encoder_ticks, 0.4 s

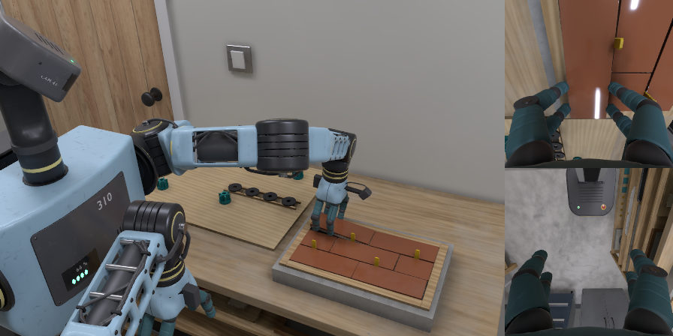R joints 91 23 -79 128 98 -98 15, 284 -20 212, 0 0 -100, 0 100 0, 112, tips 19 -66 131, 19 66 131, -19 66 131, -19 -66 131. L joints 103 -1 116 101 -105 -63 -2, 329 525 68, -9 -2 -100, 0 -100 2, 52, tips 19 33 131, 19 -35 131, -19 -35 131, -19 34 131. Torso joints 747. Base. Camera 676 -406 832, -44 73 -52, 88 47 -7
3089,2313,1144,3502,3162,934,2220,112,19,-66,131,19,66,131,-19,66,131,-19,-66,131,3224,2034,3371,3201,856,1328,2020,52,19,33,131,19,-35,131,-19,-35,131,-19,34,131,747,0,0,2048

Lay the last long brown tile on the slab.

3089,2313,1144,3502,3162,934,2220,112,19,-66,131,19,66,131,-19,66,131,-19,-66,131,3223,2034,3373,3199,859,1329,2021,62,19,39,130,19,-41,131,-19,-41,131,-19,40,131,747,0,0,2048
